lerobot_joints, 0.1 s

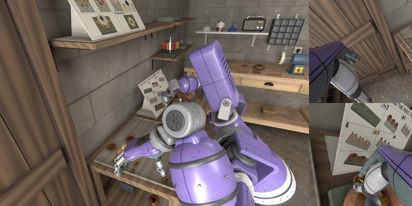R joints 131 87 -91 127 58 -98 91, 431 -415 968, 0 0 -100, 57 -82 0, 3, tips 16 34 124, 16 59 125, 7 45 63, -10 43 56. L joints 144 80 -53 114 97 -112 35, 370 350 1202, 0 0 -100, -100 0 0, 96, tips 15 12 123, 21 -106 124, 4 -106 125, -13 -107 122. Torso joints 359. Base. Camera 259 654 1592, 20 -85 -49, -98 -22 -2
{"right_j1.pos": 130.9, "right_j2.pos": 87.1, "right_j3.pos": -91.1, "right_j4.pos": 127.4, "right_j5.pos": 58.3, "right_j6.pos": -98.3, "right_j7.pos": 90.7, "right_grip.pos": 3, "right_thumb_x.pos": 15.5, "right_thumb_y.pos": 34.2, "right_thumb_z.pos": 123.6, "right_index_x.pos": 15.7, "right_index_y.pos": 59.4, "right_index_z.pos": 125.1, "right_middle_x.pos": 6.7, "right_middle_y.pos": 44.5, "right_middle_z.pos": 63.3, "right_ring_x.pos": -10.1, "right_ring_y.pos": 42.5, "right_ring_z.pos": 55.9, "left_j1.pos": 144.0, "left_j2.pos": 79.6, "left_j3.pos": -53.0, "left_j4.pos": 114.3, "left_j5.pos": 97.4, "left_j6.pos": -111.8, "left_j7.pos": 35.2, "left_grip.pos": 100, "left_thumb_x.pos": 15.0, "left_thumb_y.pos": 12.0, "left_thumb_z.pos": 123.1, "left_index_x.pos": 21.1, "left_index_y.pos": -105.7, "left_index_z.pos": 124.2, "left_middle_x.pos": 4.0, "left_middle_y.pos": -106.2, "left_middle_z.pos": 125.3, "left_ring_x.pos": -12.5, "left_ring_y.pos": -106.9, "left_ring_z.pos": 121.5, "t1.pos": 359.1, "forward.pos": 0.0, "left.pos": 0.0, "turn_left.pos": 0.0}

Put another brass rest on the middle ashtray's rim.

{"right_j1.pos": 130.1, "right_j2.pos": 93.6, "right_j3.pos": -89.4, "right_j4.pos": 124.6, "right_j5.pos": 57.6, "right_j6.pos": -96.7, "right_j7.pos": 86.1, "right_grip.pos": 0, "right_thumb_x.pos": 16.3, "right_thumb_y.pos": 43.0, "right_thumb_z.pos": 121.0, "right_index_x.pos": 17.9, "right_index_y.pos": 50.4, "right_index_z.pos": 121.4, "right_middle_x.pos": 6.7, "right_middle_y.pos": 44.6, "right_middle_z.pos": 63.3, "right_ring_x.pos": -10.0, "right_ring_y.pos": 42.1, "right_ring_z.pos": 56.2, "left_j1.pos": 144.0, "left_j2.pos": 79.6, "left_j3.pos": -53.0, "left_j4.pos": 114.3, "left_j5.pos": 97.4, "left_j6.pos": -111.8, "left_j7.pos": 35.3, "left_grip.pos": 100, "left_thumb_x.pos": 15.0, "left_thumb_y.pos": 12.0, "left_thumb_z.pos": 123.1, "left_index_x.pos": 21.1, "left_index_y.pos": -105.7, "left_index_z.pos": 124.2, "left_middle_x.pos": 4.0, "left_middle_y.pos": -106.2, "left_middle_z.pos": 125.3, "left_ring_x.pos": -12.5, "left_ring_y.pos": -106.9, "left_ring_z.pos": 121.5, "t1.pos": 359.1, "forward.pos": -0.1, "left.pos": 0.0, "turn_left.pos": 0.0}
